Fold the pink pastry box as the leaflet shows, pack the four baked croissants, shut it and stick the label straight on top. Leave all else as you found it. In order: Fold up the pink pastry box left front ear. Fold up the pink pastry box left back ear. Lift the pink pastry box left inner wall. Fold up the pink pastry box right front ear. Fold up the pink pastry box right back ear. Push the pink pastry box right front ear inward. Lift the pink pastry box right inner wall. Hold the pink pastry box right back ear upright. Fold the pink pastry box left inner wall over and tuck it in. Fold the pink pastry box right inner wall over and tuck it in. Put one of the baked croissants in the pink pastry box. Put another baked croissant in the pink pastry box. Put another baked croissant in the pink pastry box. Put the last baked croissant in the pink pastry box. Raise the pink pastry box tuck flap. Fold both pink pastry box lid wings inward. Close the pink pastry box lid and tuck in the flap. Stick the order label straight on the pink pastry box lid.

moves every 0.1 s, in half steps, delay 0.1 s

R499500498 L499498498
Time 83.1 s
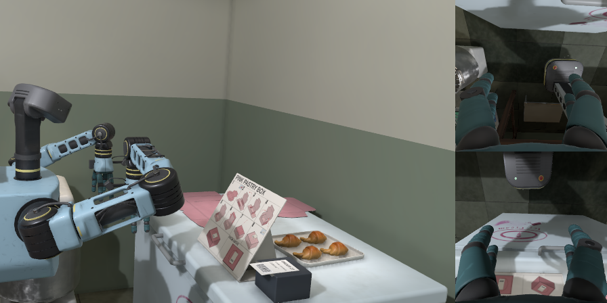C509 R435608604500600500458500591112t519434631i519566631m481566631r481434631e462565533 L391611687500600500542500409111t519566631i519434631m481434631r481566631e323589685

R499496498 L499494498
R498486497e500486500 L498484497e500486500
R499470496e500472500 L499470496e500470500
R499454496e500456500 L499454496e500456500
R498440497e498448501 L499440496e504446502
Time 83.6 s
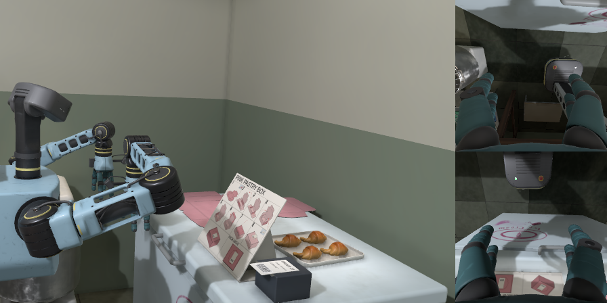C509 R435605604500600500458500591112t519434631i519566631m481566631r481434631e462561533 L391608687500600500542500409111t519566631i519434631m481434631r481566631e323585685

R499436498e497444502 L499436498e504444502
R499442498e500448503 L499442498e503446500
R500444497e501446502 L499444498e503446500
R500442497e501444502 L500440497e501442502
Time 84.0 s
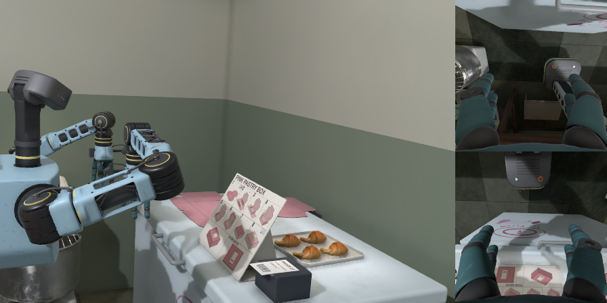C509 R435596604500600500458500591112t519434631i519566631m481566631r481434631e462554533 L391599687500600500542500409111t519566631i519434631m481434631r481566631e323579685

R499440496e500442500 L499440496e500440500
R498442497e500444500 L499442496e500442500
R498446497e500446500 L498446497e500444500
R499446498e500446503 L499444498e500446500
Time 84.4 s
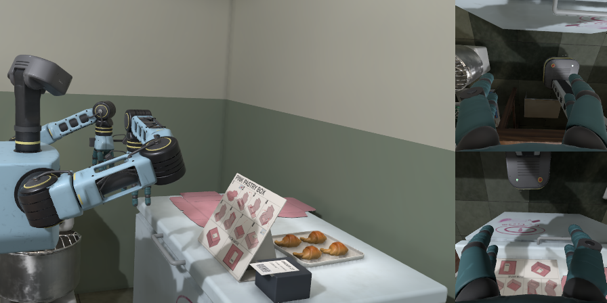C509 R435587604500600500458500591112t519434631i519566631m481566631r481434631e462545533 L391590687500600500542500409111t519566631i519434631m481434631r481566631e323569685

R500446497e501446502 L499444498e500444500
R500444497e500444500 L500442497e500442500
R499444496e500446500 L499444496e500444500
R498450497e500448500 L499450496e500448500
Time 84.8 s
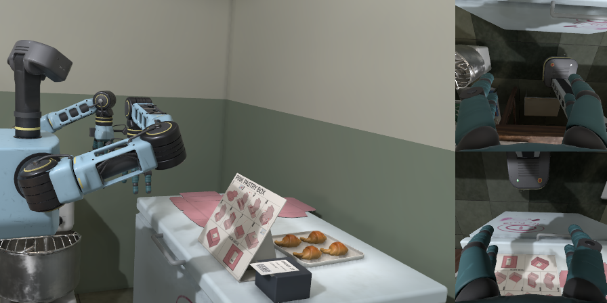C509 R435578604500600500458500591112t519434631i519566631m481566631r481434631e462536533 L391581687500600500542500409111t519566631i519434631m481434631r481566631e323560685

R498462497e503456500 L498462497e497456500
hold
hold
hold
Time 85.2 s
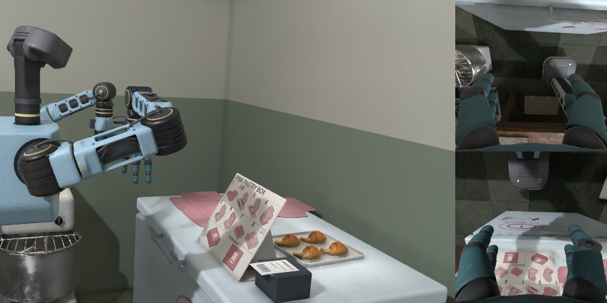C509 R435571604500600500458500591112t519434631i519566631m481566631r481434631e462528533 L391574687500600500542500409111t519566631i519434631m481434631r481566631e322552685

hold
hold
B501503499
B502507499
B503512498
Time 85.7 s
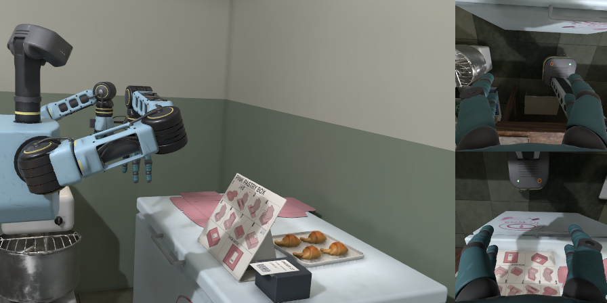C509 R435571604500600500458500591112t519434631i519566631m481566631r481434631e462528533 L391574687500600500542500409111t519566631i519434631m481434631r481566631e323552685

B504517497
B506523495
B507528494
B508532493
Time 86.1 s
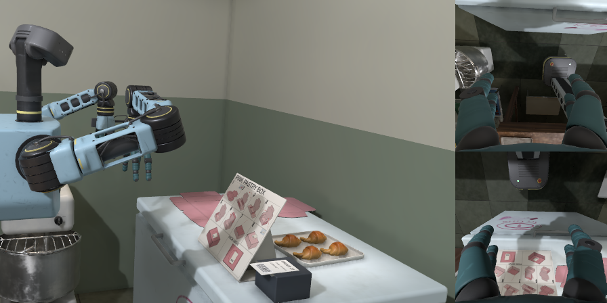C509 R434571611500600500459500591112t519434631i519566631m481566631r481434631e460528542 L391574695500600500541500409111t519566631i519434631m481434631r481566631e322552696

B509535493
B511540492
B512544491
B513548490
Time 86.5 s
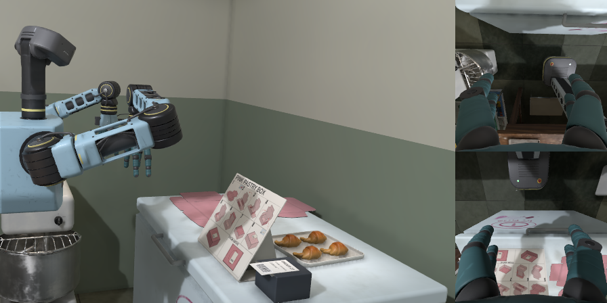C509 R432571625500600500461500592112t519434631i519566631m481566631r481434631e456528556 L391574710500600500539500408111t519566631i519434631m481434631r481566631e323552713

B513551490
B514554490
B515557489
B516559488
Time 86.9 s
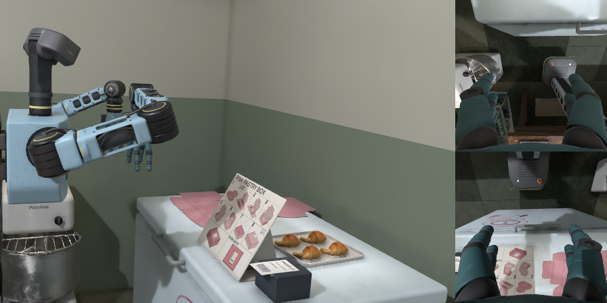C509 R430571645500600500463500593112t519434631i519566631m481566631r481434631e452528576 L392574731500600500537500407111t519566631i519434631m481434631r481566631e323552736

B516561487
B517563487
B517565487
B518566487
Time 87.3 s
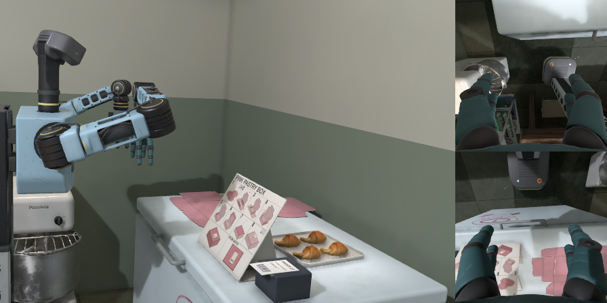C509 R429571665500600500466500594112t519434631i519566631m481566631r481434631e449528593 L393574753500600500533500406111t519566631i519434631m481434631r481566631e325552757

B518566487
B518566486
B517566486
B517566487
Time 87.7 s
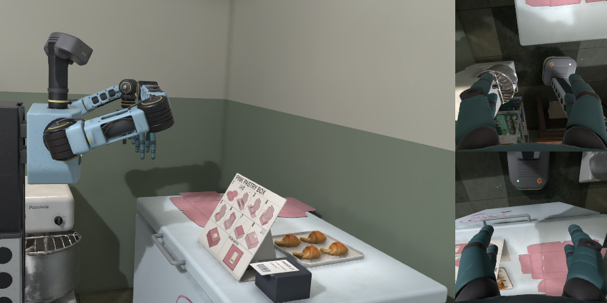C509 R428571691500600500470500595112t519434631i519566631m481566631r481434631e445528617 L396574779500600500530500405111t519566631i519434631m481434631r481566631e328552786

B517565487
B517564487
B517562487
B516560488
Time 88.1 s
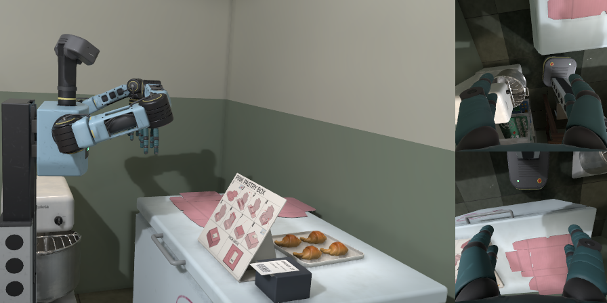C509 R428571719500600500474500597112t519434631i519566631m481566631r481434631e442528647 L400574809500600500526500403111t519566631i519434631m481434631r481566631e333552822

B516558489
B515555489
B514552489
B512548490
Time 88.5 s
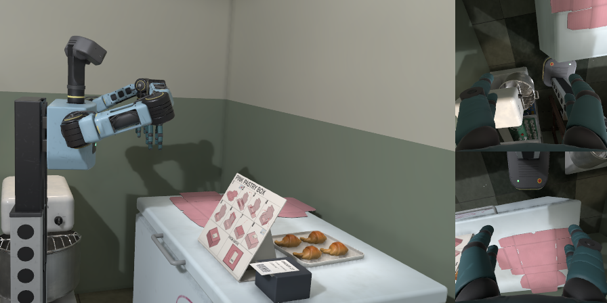C509 R429571738500600500477500597112t519434631i519566631m481566631r481434631e441528663 L403574829500600500523500403111t519566631i519434631m481434631r481566631e336552841

B511545491
B511541492
B510537492
B509533493
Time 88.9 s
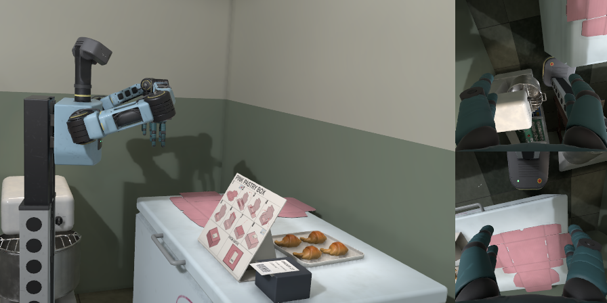C509 R430571757500600500480500598112t519434631i519566631m481566631r481434631e440528684 L407574849500600500520500402111t519566631i519434631m481434631r481566631e341552864

B507529494
B506524496
B505519497
B504514497
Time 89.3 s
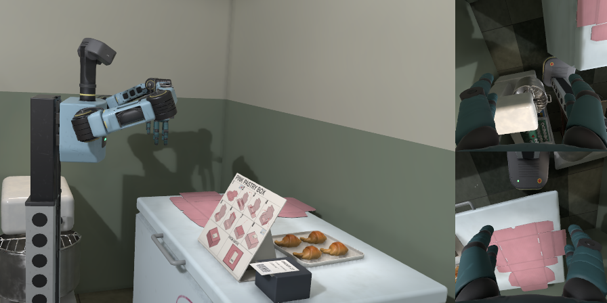C509 R432571767500600500481500598112t519434631i519566631m481566631r481434631e440528691 L410574859500600500518500402111t519566631i519434631m481434631r481566631e343552873

B502509498
hold
hold
hold
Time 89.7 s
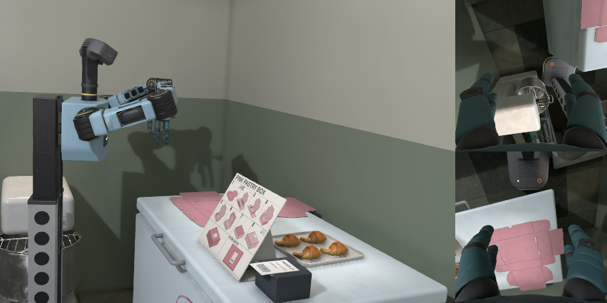C509 R432571771500600500482500598112t519434631i519566631m481566631r481434631e440528695 L411574863500600500518500402111t519566631i519434631m481434631r481566631e344552878

hold
hold
hold
hold
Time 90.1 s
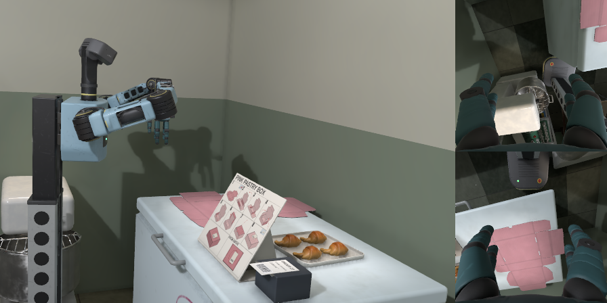C509 R432571770500600500482500598112t519434631i519566631m481566631r481434631e440528695 L411574862500600500518500402111t519566631i519434631m481434631r481566631e344552878

hold
hold
hold
hold
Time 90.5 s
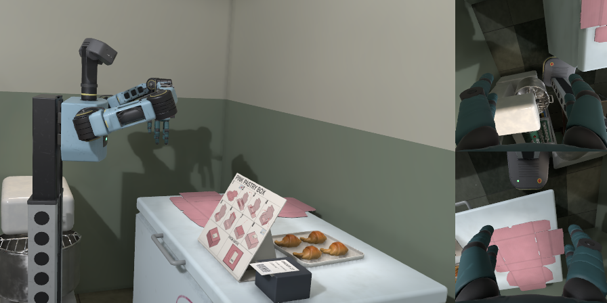C509 R432571770500600500482500598112t519434631i519566631m481566631r481434631e440528695 L411574862500600500518500402111t519566631i519434631m481434631r481566631e344552878

hold
hold
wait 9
L501502492493498497500
L508510480481496494500
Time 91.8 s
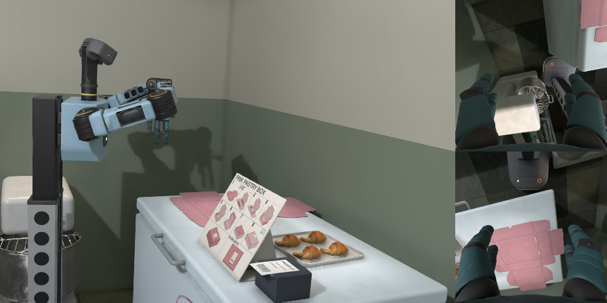C509 R432571771500600500482500598112t519434631i519566631m481566631r481434631e440528695 L411574862500600500518500402111t519566631i519434631m481434631r481566631e344552878

L516518464465494488500
L528522446446490482500
L539518428426482476500e480542492
L553504416406474472500e473556490
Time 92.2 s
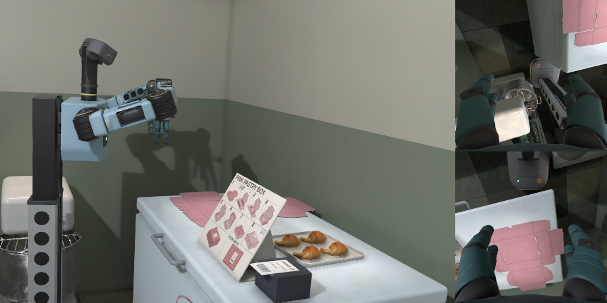C509 R432571771500600500482500598112t519434631i519566631m481566631r481434631e440528695 L414577856506598479521478405111t519566631i519434631m481434631r481566631e342555877

L568482407387464466500e477572485
L587452413366452464500e478584479
L604420435345440466500e483594473
L620396478328430473500e492608464
